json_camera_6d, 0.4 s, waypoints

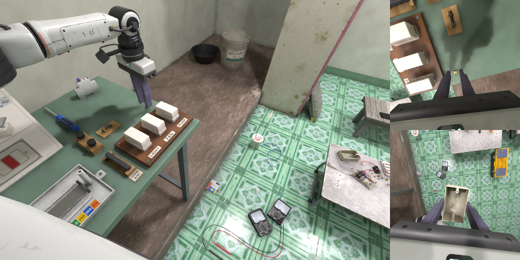R 526 131 299, 0 67 75, 69 54 -49, 65. L -179 -103 661, 0 67 74, -77 -48 43, 27. Base. Head 21 48. Camera 456, 0 -67 -74
{"right": {"position": [0.526, 0.131, 0.299], "rotation": [0.727, -0.514, 0.455, 0.687, 0.541, -0.486], "gripper": 0.065}, "left": {"position": [-0.179, -0.103, 0.661], "rotation": [-0.641, 0.570, -0.514, -0.768, -0.475, 0.430], "gripper": 0.027}, "base": [0.000, 0.000, 0.000], "head": [0.359, 0.838]}

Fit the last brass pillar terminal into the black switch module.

{"right": {"position": [0.526, 0.131, 0.299], "rotation": [0.727, -0.514, 0.455, 0.686, 0.541, -0.486], "gripper": 0.060}, "left": {"position": [-0.179, -0.093, 0.675], "rotation": [-0.659, 0.560, -0.503, -0.753, -0.489, 0.441], "gripper": 0.000}, "base": [0.000, 0.000, 0.000], "head": [0.359, 0.838]}
